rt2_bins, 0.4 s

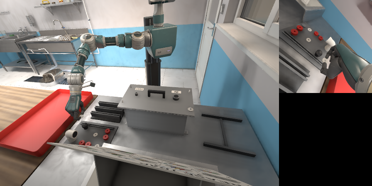R 395 -629 62, 2 -1 -100, 94 -35 2, 8, tips 18 30 106, 18 62 108, 6 44 67, -10 40 59, -21 40 54. Base. Camera 1012 -395 587, -80 17 -58, 26 96 -9

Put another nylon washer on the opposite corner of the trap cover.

0 122 179 165 127 128 186 243 128 128 128 128 128 128 128 128 127 128 129 127 128 129 127 128 128 128
